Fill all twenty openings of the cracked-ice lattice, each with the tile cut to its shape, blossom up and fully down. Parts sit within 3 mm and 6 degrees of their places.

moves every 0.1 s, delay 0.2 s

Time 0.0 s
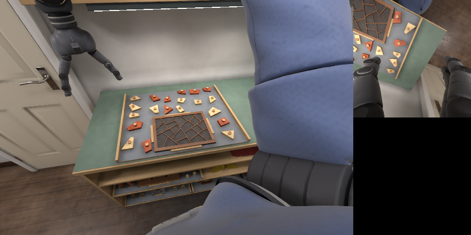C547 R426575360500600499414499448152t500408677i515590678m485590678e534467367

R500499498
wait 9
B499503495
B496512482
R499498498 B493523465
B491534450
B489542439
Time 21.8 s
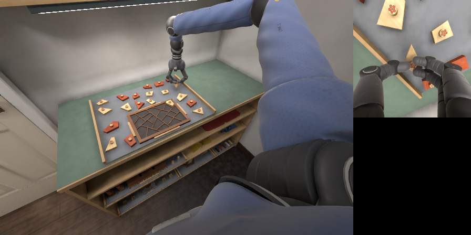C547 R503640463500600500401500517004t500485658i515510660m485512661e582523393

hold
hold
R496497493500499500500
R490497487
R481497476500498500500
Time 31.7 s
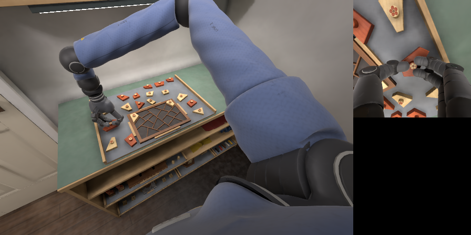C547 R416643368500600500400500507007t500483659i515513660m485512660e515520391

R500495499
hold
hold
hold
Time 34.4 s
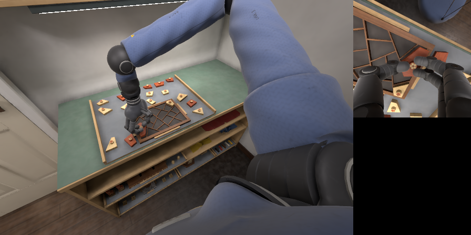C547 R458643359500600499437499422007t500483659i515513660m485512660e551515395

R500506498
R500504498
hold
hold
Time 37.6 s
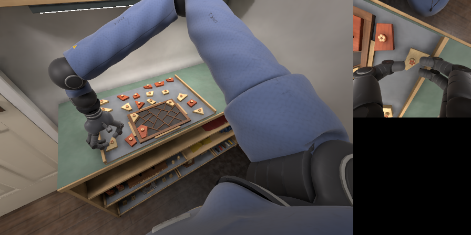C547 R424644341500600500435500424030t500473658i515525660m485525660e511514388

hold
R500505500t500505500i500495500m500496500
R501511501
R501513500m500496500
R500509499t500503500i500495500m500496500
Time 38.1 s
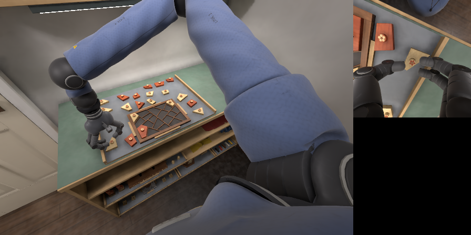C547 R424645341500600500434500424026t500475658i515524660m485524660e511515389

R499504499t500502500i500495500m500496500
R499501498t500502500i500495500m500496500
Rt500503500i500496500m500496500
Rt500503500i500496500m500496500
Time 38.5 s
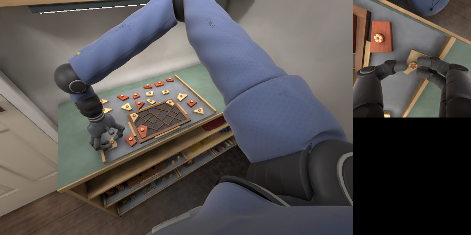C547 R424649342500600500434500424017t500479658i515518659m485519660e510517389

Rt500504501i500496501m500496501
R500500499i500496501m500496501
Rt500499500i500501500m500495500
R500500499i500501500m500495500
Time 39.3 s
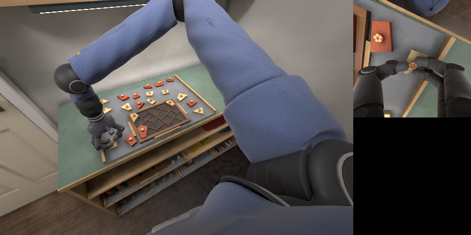C547 R424648342500600500435500424009t500482658i515514660m485512660e510517389

R500491498t500501499
R500487498i500498499
R499484499
R499485499t500502500i500498499m500499500e502490497
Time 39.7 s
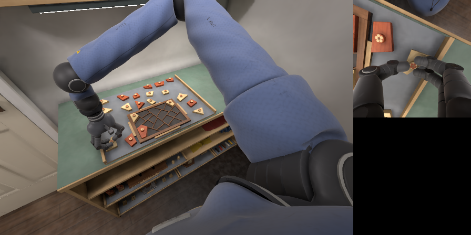C547 R425646341500600500435500424007t500483658i515513660m485513660e511516389

R500488499
R500492499
hold
hold
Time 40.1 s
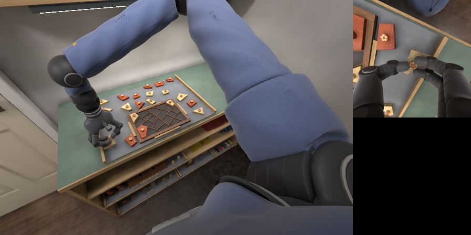C547 R424641341500600500435500424007t500483659i515513660m485513660e512512388

hold
R505497501500496500500t500502499i500497498m500498499
R513496504500490500500
R526495510500480500500
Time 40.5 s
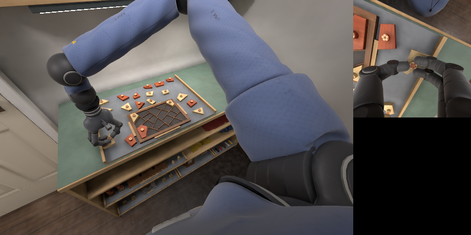C547 R424641342500600500435500424007t500483659i515513660m485513660e513512388

R536494516500471499500i500497499e538490506
R545495520500464499500e547489506
R550496521500459499500m500498499e553491505
R551498521500458499500e556494505
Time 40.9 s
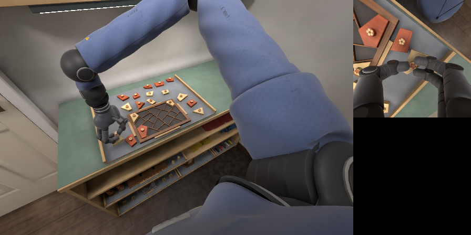C547 R436639347500600500463500407007t500483659i515513660m485513660e528508390

R550498522501459499500e556496503
R549498522501460499500e555497501
R549498521500460499500e555499498
R549498521500459499500e557499496
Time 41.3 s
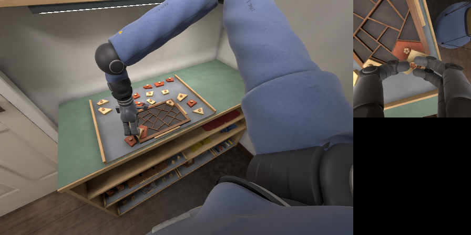C547 R457639357500600500522501402007t500483659i515513660m485512660e551505391

R549499520500460499500
R548499520501461499500
R546499520501462498500
R544499520501463498500e550505490
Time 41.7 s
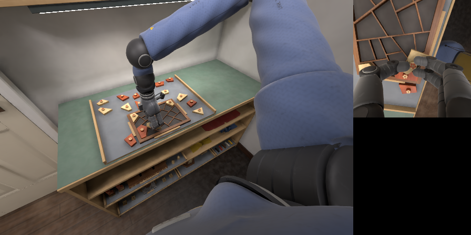C547 R478638366499600500572500430007t500483659i515513660m485512660e576506389

R537501516500469499500e542506490
R529503512500476499500e536515495
R518506506501485499500e523521500
R508507503501492499500e513521503
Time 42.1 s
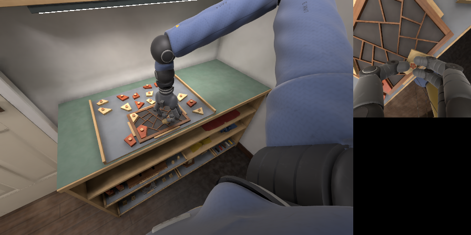C547 R494639374500600500596501472007t500483659i515513660m485512660e594509386

R503505501
hold
hold
hold
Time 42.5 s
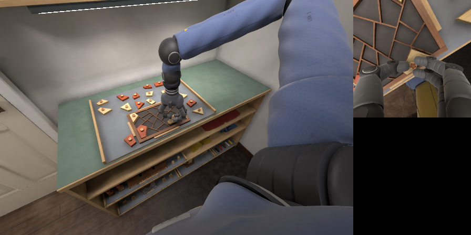C547 R498642376500600501598500483006t500483659i515513660m485512660e597514386

hold
hold
hold
R500503497
R501507497501500500500
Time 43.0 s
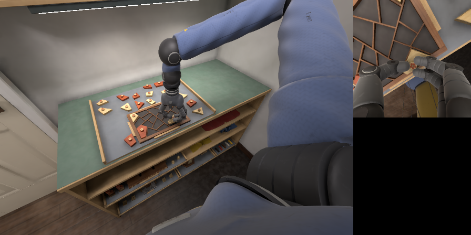C547 R498642376500600501598500482006t500483659i515513660m485512660e597514386

R501509497
R501507498
R500505498
R500504499
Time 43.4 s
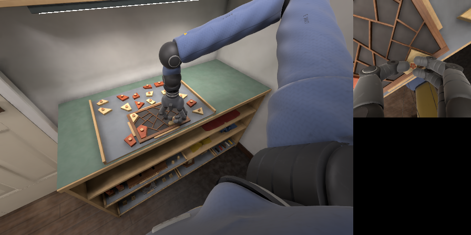C547 R499645375500600502598500482006t500483659i515512660m485512660e596516387

R499502499
hold
hold
Rm500499500
Ri500497498
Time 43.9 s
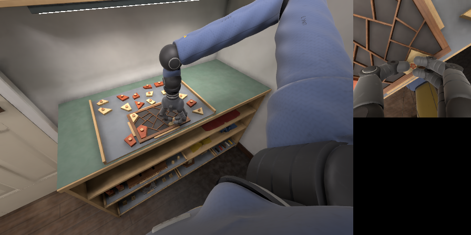C547 R499647376500600502598500482007t500483659i515513660m485513660e596517388

hold
Ri500498499
Rt500501500i500499500
R500498499t500499500i500501500m500501500
Rt500497500i500502500m500502500
Rt500496500i500504500m500504500
Rt500495500i500505500m500505500
R499497498t500492500i500511500m500512500
R499492498m500510500
R500487499t500496500m500507500
R505486502500499500500
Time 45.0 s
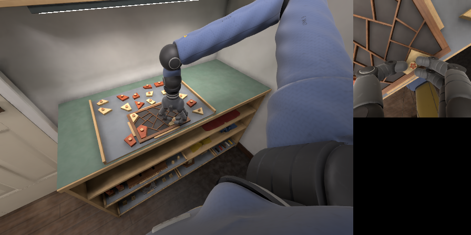C547 R499646375500600502598500482022t500476659i515520660m485520660e596516387

R512489506500498500500
R524492513500497500500e533504488
R535495519500496500500e543507483
R544497525499495500500e551514479
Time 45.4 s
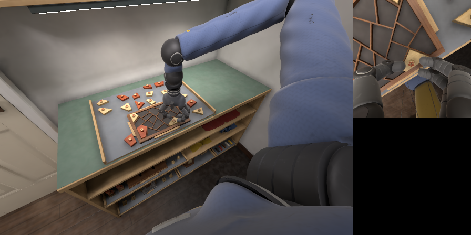C547 R502642378500600502599500484029t500474659i515525660m485525660e604516384

R549498529499494499500e552519478
R550499530500494499500e550521477
R548501528500494499500e544520477
R539503522500495499500
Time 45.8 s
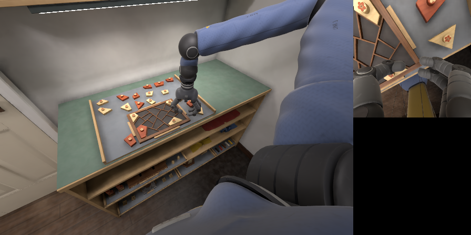C547 R521641389499600500600501492029t500474659i515525660m485525660e625522375

R529505516500496499500
R516503509
R507501504
R502499501
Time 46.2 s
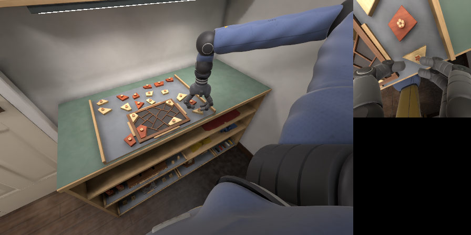C547 R535643398499600499600501499029t500474659i515525660m485525660e636528369

R501499500501500499500
hold
hold
hold
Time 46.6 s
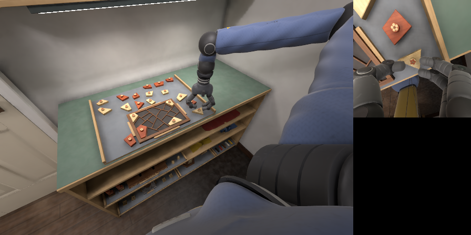C547 R537643399500600500600500499029t500474659i515525660m485525660e636529369

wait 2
R499505499t500506500i500495500m500495500
R499510500
R499511500t500506500i500495500m500495500
R499508499i500495500m500495500
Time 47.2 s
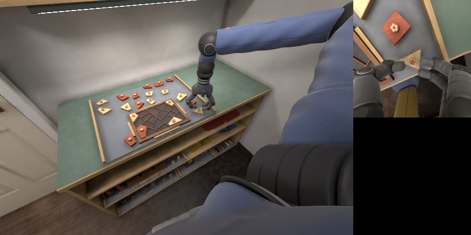C547 R537645399500600500600500499025t500476659i515523660m485523660e635529369

R499504499t500502500i500495500m500495500
Rt500502500i500495500m500495500
Rt500503500i500495500m500495500
Rt500504500i500495500m500495500
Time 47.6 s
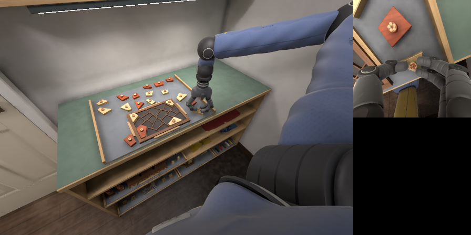C547 R536648399500600500600500499014t500481659i515517660m485517660e635530370

Rt500504500i500495500m500495500
Rt500499500i500495500m500500499
Rt500500499i500499499m500499499
Rt500502498m500498498
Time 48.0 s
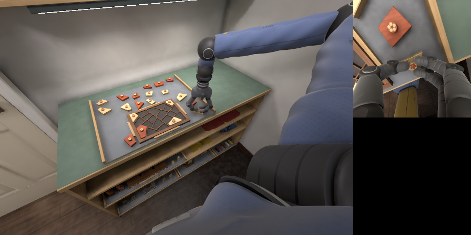C547 R536648399500600500600500499008t500482659i515512661m485513660e635530370

R500498498t500502498i500501499m500498499
R500497498t500503499i500499500
R499496499
R499494499e501497499
R499490499
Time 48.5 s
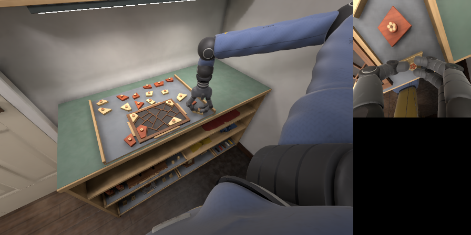C547 R537648399500600500600500499007t500483658i515513660m485513660e635530370

R500486499
R500484499
R499485498
R499488498
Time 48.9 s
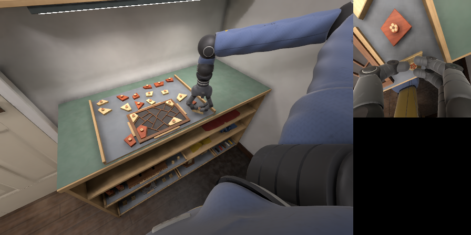C547 R537644399500600500600500499007t500483658i515512661m485513660e636529369

R499491499
hold
hold
hold
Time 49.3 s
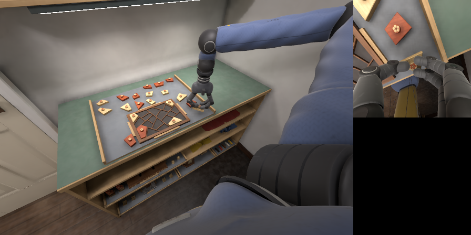C547 R536640399500600500600500499007t500483658i515512661m485513660e636528368

R496497496500504500500
R492495494500510500500
R484495490500520500500e490493506
R478495486500529500500e485491509
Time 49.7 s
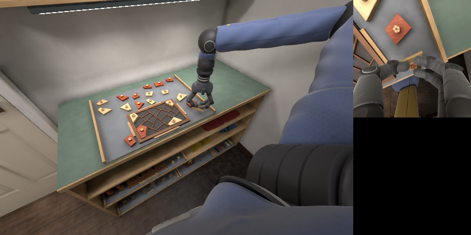C547 R535640399500600500600500495007t500483658i515512661m485513660e635527369

R473496482500535500500i500498498m500497499e480491512
R471498481500538500500i500497498e480493513
R471499481500540501500e477495513
R471499481500540501500i500498499e476496513
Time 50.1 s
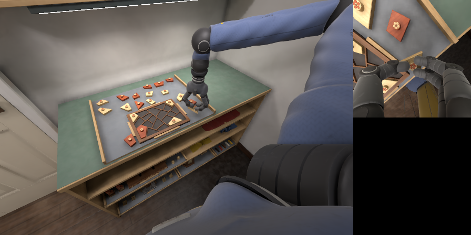C547 R526639393500600500589500454007t500483658i515512660m485513660e626522374

R471498481500539501500e476493512
R470498481500539501500
R470498481500540501500
R470499481499541501500e473496512
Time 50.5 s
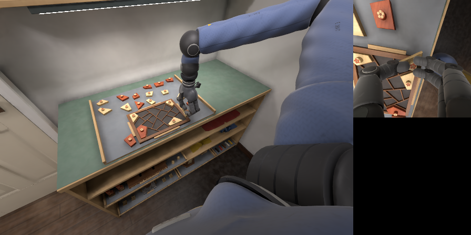C547 R516639386500600500556500417006t500483659i515512660m485513660e617519378

R470499480499541501500
R470498480499541501500
R469498480500541501500e470498511
R469499481500541500500e468495511
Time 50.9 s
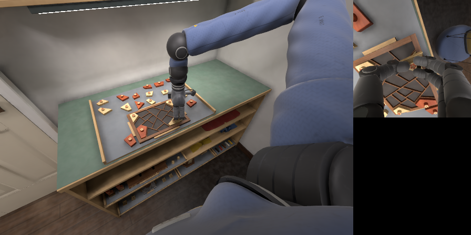C547 R502639378500600500493500400006t500483659i515512660m485513660e601516385

R469498480500541500500e468498511
R470499480499541501500e470500509
R470499480499541501500e470500508
R470499480499541501500e469499507
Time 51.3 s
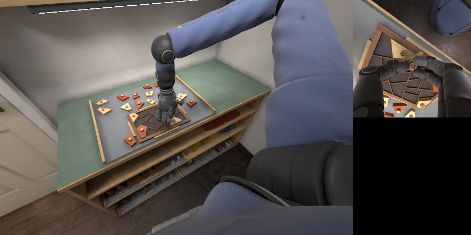C547 R490639370500600500438500421006t500483659i515512660m485513660e586514390

R469499480500542501500
R471499482500539501500
R477503485500531501500
R484506489499522501500e483507504
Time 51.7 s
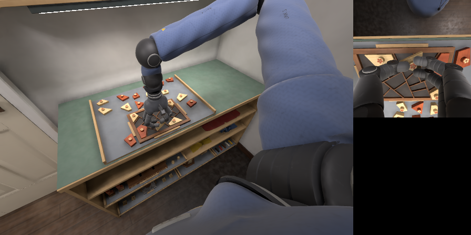C547 R477639362500600500405500470006t500483659i515512660m485513660e571513393

R491507493499513501500
R496505496500506500500
R498502498
Ri500499500m500498500
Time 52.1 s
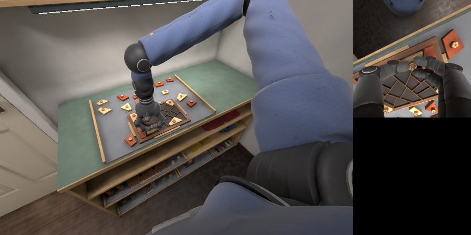C547 R471642359499600499400499498006t500483659i515512660m485513660e565515394

R499499499500500501500
hold
Rm500498499
hold
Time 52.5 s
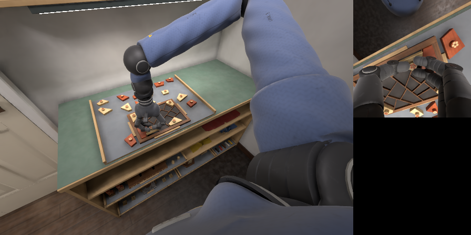C547 R471642359499600499400499498006t500483659i515512660m485513661e565516394

hold
R500503499
R501507499501499499500
R501509499
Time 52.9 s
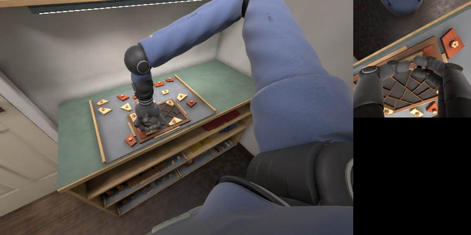C547 R471643359499600499400499498006t500484659i515512660m485513661e565516394

R499507499
R499506499
R500505499
hold
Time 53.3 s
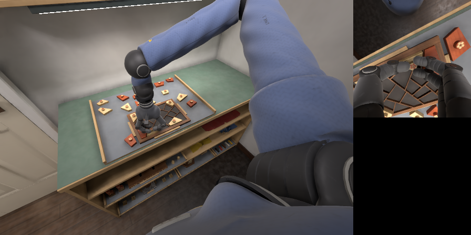C547 R471647359500600500400500498006t500484658i515512660m485513660e563518395

hold
Rm500498499
hold
Rm500497499
hold
Rt500501500m500498500
Rm500499500
R500500499t500499500i500501500m500501500
Rt500498500i500502500m500502500
Rt500496500i500504500m500504500
R500499498t500495500i500505500m500505500
R499497498t500489500i500514501m500512500
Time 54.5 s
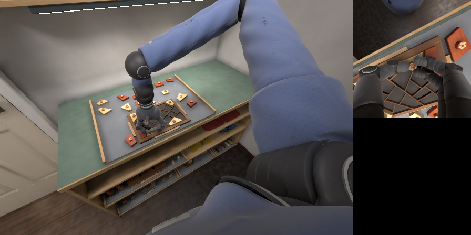C547 R471647359499600500400499497008t500482658i515512659m485514660e563519396

R499492499t500490501i500515501m500513500
R499487498t500495500i500509500m500509500
R495486496t500500501i500502500m500503500
R489488492500499500500t500502500m500499500e491491498
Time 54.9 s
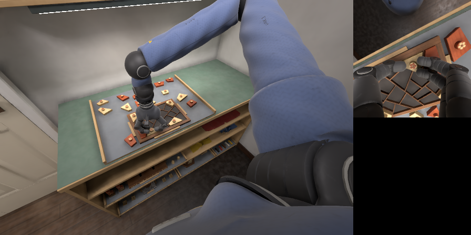C547 R471645359499600500400499498031t500472659i515525660m485525660e564517395

R477491487e475492499
R467494481500499499500e463495501
R460499477500498499500e451498500
R459502476500497500500e450500498
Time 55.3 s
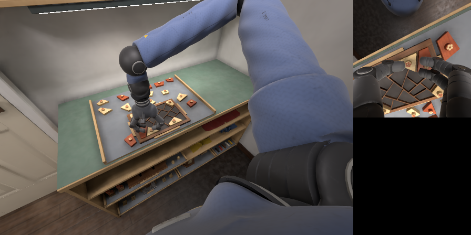C547 R464641355499600500400499497029t500473659i515525660m485526660e553514394

R464503479
R474504483500499500500
R485504490
R493502495
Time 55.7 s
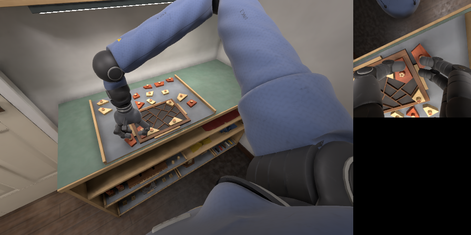C547 R450642347500600500400500494029t500474659i515525660m485525660e535513393

R497500497
hold
hold
hold
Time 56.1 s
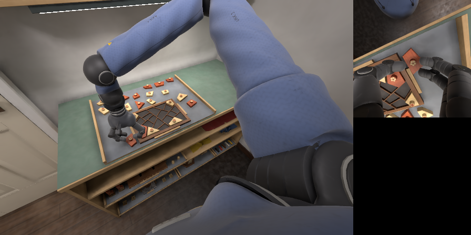C547 R446644345501600500400501493029t500474659i515525660m485525660e532514393

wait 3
R500505500t500504500i500495500m500495500
R500511501
R500512501t500504500i500495500
R500509500t500503500i500495500m500495500
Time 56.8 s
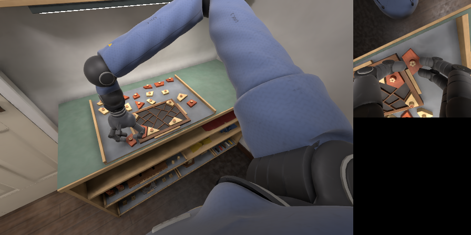C547 R446646345501600500400501493024t500476659i515522660m485522660e532516394

R500505499t500503500i500495500m500495500
Rt500503500i500495500
Rt500503500i500495500m500495500
Rt500504500i500495500m500495500
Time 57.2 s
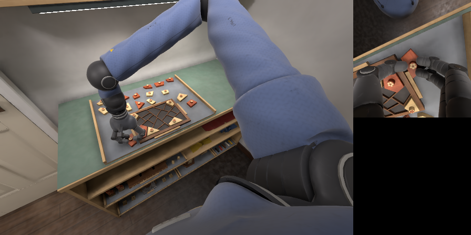C547 R447649345500600500400500493015t500479659i515517660m485517660e531518394

Rt500504500i500495500
Rt500504500i500501500m500496500
Rt500499500i500501500m500501500
Rt500501499i500499499m500499499
R499499499
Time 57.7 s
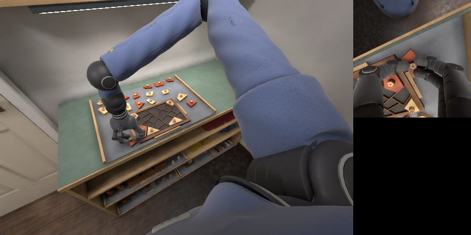C547 R447649345500600500400500493009t500482658i515514659m485513659e531518394

Ri500497500
R500497499
R500494499t500502499m500498500e503495499
R500490499
R500486498
R500485498i500498499
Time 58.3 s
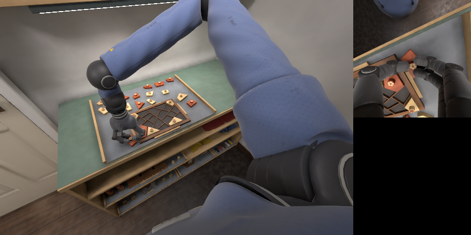C547 R447647345500600500400500493007t500483658i515512660m485513660e532516394

R499486499t500502500m500498500
R499489499
R499492499t500504502i500496501m500496501
R500495498t500504501
